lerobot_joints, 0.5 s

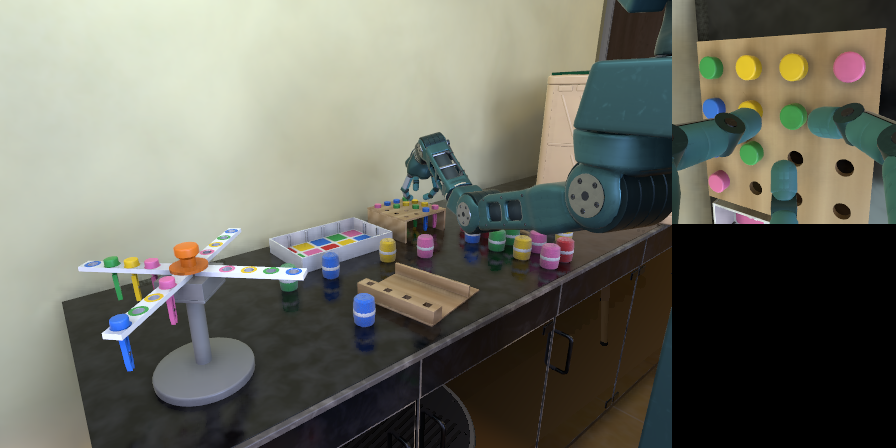R joints 10 63 58 -15 -54 -167, 793 -165 128, 44 -19 -88, -81 34 -48, 36, tips 0 -26 152, 23 13 152, -23 13 152. Torso joints 375. Base. Camera -291 598 475, 87 -39 -32, -42 -91 -4
{"j1.pos": 9.9, "j2.pos": 63.4, "j3.pos": 58.4, "j4.pos": -15.1, "j5.pos": -54.4, "j6.pos": -166.6, "grip.pos": 24, "thumb_x.pos": 0.0, "thumb_y.pos": -25.5, "thumb_z.pos": 152.2, "index_x.pos": 22.9, "index_y.pos": 13.2, "index_z.pos": 152.2, "middle_x.pos": -22.9, "middle_y.pos": 13.2, "middle_z.pos": 152.1, "t1.pos": 375.3, "forward.pos": 0.0, "left.pos": 0.0, "turn_left.pos": 0.0}

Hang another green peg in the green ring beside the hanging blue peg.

{"j1.pos": 10.3, "j2.pos": 65.1, "j3.pos": 46.5, "j4.pos": -17.0, "j5.pos": -44.2, "j6.pos": -163.0, "grip.pos": 24, "thumb_x.pos": 0.0, "thumb_y.pos": -25.1, "thumb_z.pos": 152.3, "index_x.pos": 23.4, "index_y.pos": 13.6, "index_z.pos": 152.2, "middle_x.pos": -23.3, "middle_y.pos": 13.6, "middle_z.pos": 152.0, "t1.pos": 375.3, "forward.pos": 0.0, "left.pos": 0.0, "turn_left.pos": 0.0}
